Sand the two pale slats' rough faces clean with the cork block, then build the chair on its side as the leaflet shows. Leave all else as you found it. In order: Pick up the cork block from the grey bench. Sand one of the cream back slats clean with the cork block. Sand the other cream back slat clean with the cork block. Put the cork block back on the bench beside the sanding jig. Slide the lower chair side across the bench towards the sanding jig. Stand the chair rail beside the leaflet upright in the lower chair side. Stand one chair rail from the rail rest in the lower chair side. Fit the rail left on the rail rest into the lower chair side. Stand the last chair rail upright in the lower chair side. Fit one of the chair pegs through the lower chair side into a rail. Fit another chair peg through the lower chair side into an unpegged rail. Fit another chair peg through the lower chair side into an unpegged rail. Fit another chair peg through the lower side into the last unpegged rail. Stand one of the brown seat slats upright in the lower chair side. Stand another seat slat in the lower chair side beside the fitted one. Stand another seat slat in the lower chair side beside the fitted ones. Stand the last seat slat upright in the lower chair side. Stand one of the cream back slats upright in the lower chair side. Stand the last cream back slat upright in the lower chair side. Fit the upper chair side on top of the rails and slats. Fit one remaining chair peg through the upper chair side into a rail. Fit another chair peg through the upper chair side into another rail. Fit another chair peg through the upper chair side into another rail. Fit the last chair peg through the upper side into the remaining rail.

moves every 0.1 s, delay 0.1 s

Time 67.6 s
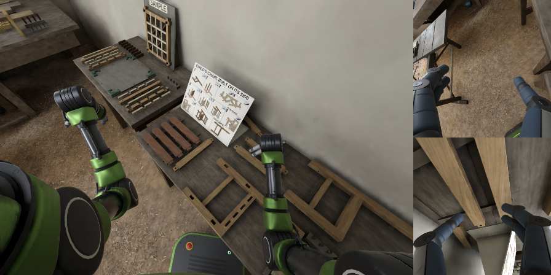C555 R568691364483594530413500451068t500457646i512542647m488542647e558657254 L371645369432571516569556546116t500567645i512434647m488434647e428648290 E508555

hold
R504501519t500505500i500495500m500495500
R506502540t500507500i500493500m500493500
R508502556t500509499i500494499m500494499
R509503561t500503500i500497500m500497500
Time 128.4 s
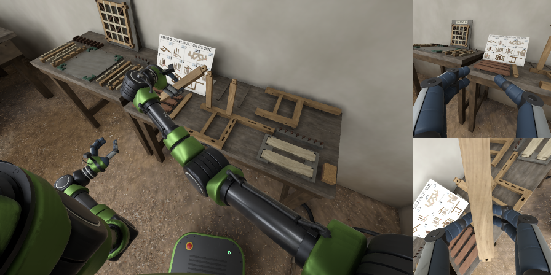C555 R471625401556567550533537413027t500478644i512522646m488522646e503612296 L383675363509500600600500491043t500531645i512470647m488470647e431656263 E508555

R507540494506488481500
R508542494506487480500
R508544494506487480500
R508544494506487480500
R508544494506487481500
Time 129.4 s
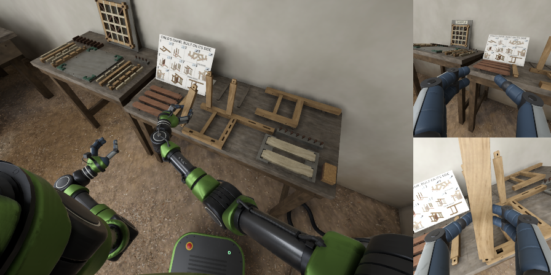C555 R476659398558520579578517439027t500478644i512522646m488522646e516636281 L383675364509500600600500491043t500531645i512470647m488470647e431656263 E508555

R506524496506488481500
R504521497505489483500
R503518497505490485500
R502512498503493490500
hold
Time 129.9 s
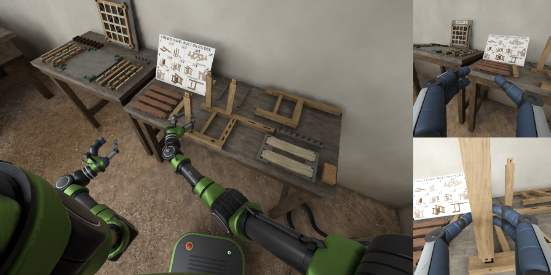C555 R477667398547501588588501453027t500478644i512522646m488522646e521640278 L383675364509500600600500491043t500531645i512470647m488470647e431656263 E508555

hold
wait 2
R501499499
R501501499
R502502499499501500500t500526490i500473488m500474489
R502504499
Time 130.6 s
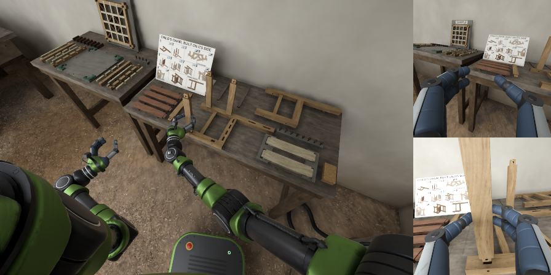C555 R477668398546500589589500454027t500478644i512522646m488522646e521640279 L383675364509500600600500491043t500531645i512470647m488470647e431656263 E508555

R501505499
R501506499
R501506499t500528488i500475489m500476490
R501505499
R501506499
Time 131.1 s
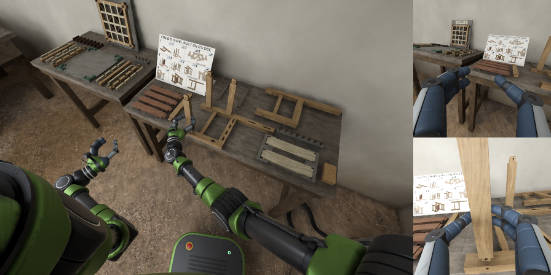C555 R477671398547501588588499453027t500477645i512521646m488521646e520639280 L383675364509500600600500491043t500531645i512470647m488470647e431656263 E508555

R501505499
R501506499
R501506499
R501506499
R501506498
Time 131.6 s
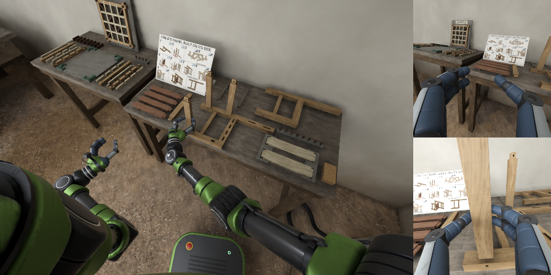C555 R477674398547501588588499453027t500477645i512521646m488521646e519637281 L383675364509500600600500491043t500531645i512470647m488470647e431656263 E508555

R501506498
R501505498
hold
R501499499500500500500
hold
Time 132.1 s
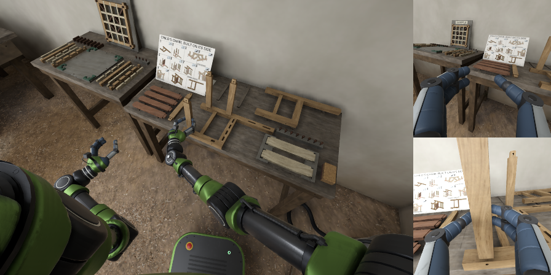C555 R477675399547500588588500453027t500477645i512521646m488521646e517636283 L383675364509500600600500491043t500531645i512470647m488470647e431656264 E508555

hold
hold
R501499498
hold
Rt500519493i500483494m500484494
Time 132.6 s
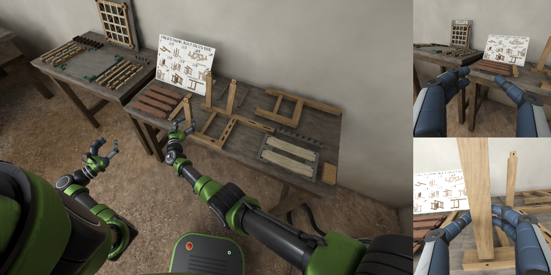C555 R477675398547500588588499453027t500477645i512521646m488521646e518637282 L383675364509500600600500491043t500531645i512470647m488470647e431656263 E508555

Rt500505499i500496499m500496499
Rt500499500i500501500m500501500
Rt500498500i500502500m500502500
Rt500497500i500503500m500503500
Rt500495500i500505500m500505500
Rt500495500i500505500m500505500
hold
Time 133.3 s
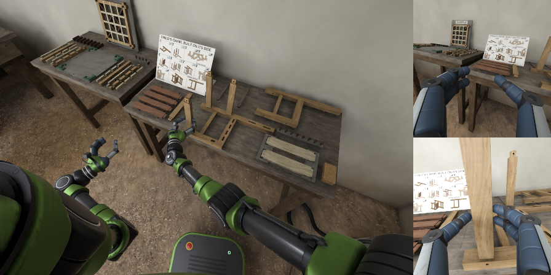C555 R477675398547501588588499453040t500470645i512527646m488528646e518637282 L383675364509500600600500491043t500531645i512470647m488470647e431656263 E508555

Ri500502500
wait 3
R494497488i500501500
R485493479500499502500
R473479482501498506500
R466462493503498510500
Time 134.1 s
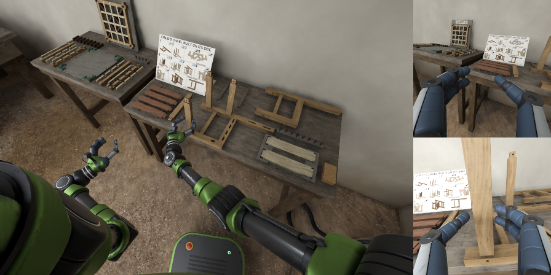C555 R474674394547501589589500453043t500469645i512530646m488529646e518639278 L383675363509500600600500491043t500531645i512470647m488470647e431656263 E508555

R466449506504498514500
R469443513505499516500
R476439518505500516500
R483437520505500516500
R492436522505501516500
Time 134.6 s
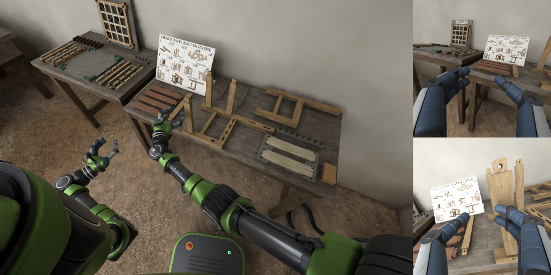C555 R461653398544505589587521455044t500469645i512530646m488529646e512632282 L383675364509500600600500491043t500531645i512470647m488470647e431656263 E508555

R502437524505502516500
R515442528505504515500
R527450530504505514500
R540461530503506513500
R550472529502507512500
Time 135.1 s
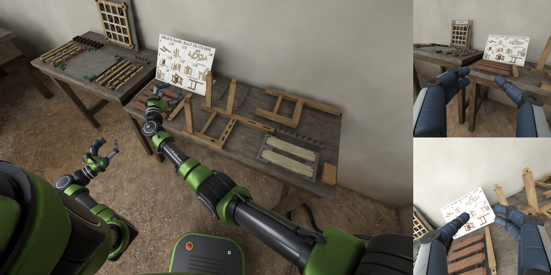C555 R465629410547510588578543454044t500469645i512530646m488529646e511627289 L383675364509500600600500491043t500531645i512470647m488470647e431656263 E508555

R558483526501508511500
R562490523500508510500
R565495520500508509500
R566497518500508509500
R567497516500509509500
